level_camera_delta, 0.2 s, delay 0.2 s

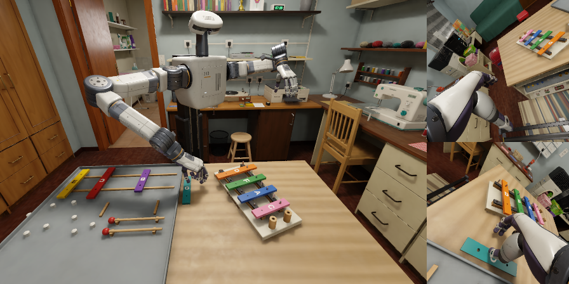R -80 498 638, 0 100 0, 100 0 7, 38, tips 15 21 125, 24 73 126, 6 74 125, -10 41 66, -21 39 59. L 360 224 1016, 0 100 0, -26 0 96, 96, tips 15 12 123, 21 -106 124, 4 -106 125, -13 -107 122, -28 -104 102. Base. Camera 533, 0 45 89, 100 1 0

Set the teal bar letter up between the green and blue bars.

R493500500500500500501t500500500i500500500m500500500r500500500l501499499 L500500500 B500500500
